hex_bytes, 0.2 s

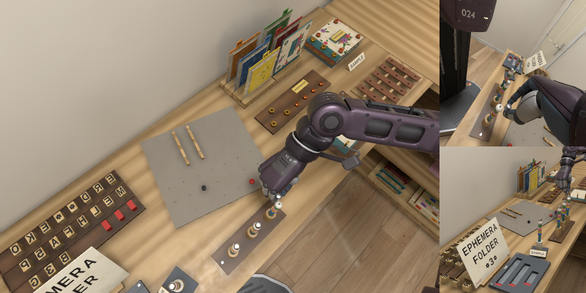R 137 567 161, 11 98 -17, -85 0 -53, 3, tips 12 27 104, 14 48 106, 6 37 58, -9 34 52, -18 33 47. Camera 737, 3 90 43, 100 -3 0

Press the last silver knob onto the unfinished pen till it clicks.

8088057FB800800800FFF8168037FF8067F480180080080080280B7EB800800800
